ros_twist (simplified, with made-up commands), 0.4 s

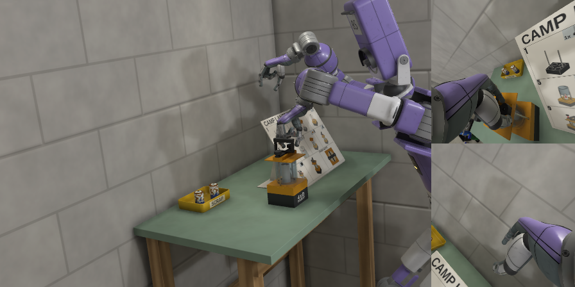R 465 -395 381, 32 -11 -94, 89 -30 34, 28, tips 16 17 124, 15 77 126, 6 44 74, -10 40 66. L 422 -151 199, -1 17 -98, -99 -10 -1, 18, tips 15 -24 124, 16 -71 125, 7 -43 73, -10 -40 65. Base. Camera 588 1597 643, 5 -97 -23, -99 -3 -11

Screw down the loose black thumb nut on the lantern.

right_twist: {linear: {x: 0.000, y: 0.000, z: 0.000}, angular: {x: 0.00, y: 0.00, z: 0.00}}
right_gripper: {position: 0.028}
right_thumb: {thumb_x: 0.000, thumb_y: 0.000, thumb_z: 0.000}
right_index: {index_x: 0.000, index_y: 0.000, index_z: 0.000}
right_middle: {middle_x: 0.000, middle_y: 0.000, middle_z: 0.000}
right_ring: {ring_x: 0.000, ring_y: 0.000, ring_z: 0.000}
left_twist: {linear: {x: -0.001, y: -0.001, z: 0.000}, angular: {x: -0.01, y: -0.01, z: -0.42}}
left_gripper: {position: 0.000}
left_thumb: {thumb_x: 0.000, thumb_y: -0.010, thumb_z: -0.001}
left_index: {index_x: 0.000, index_y: 0.009, index_z: 0.001}
left_middle: {middle_x: 0.000, middle_y: 0.000, middle_z: 0.000}
left_ring: {ring_x: 0.000, ring_y: 0.000, ring_z: 0.000}
cmd_vel: {linear: {x: 0.000, y: 0.000}, angular: {z: 0.000}}
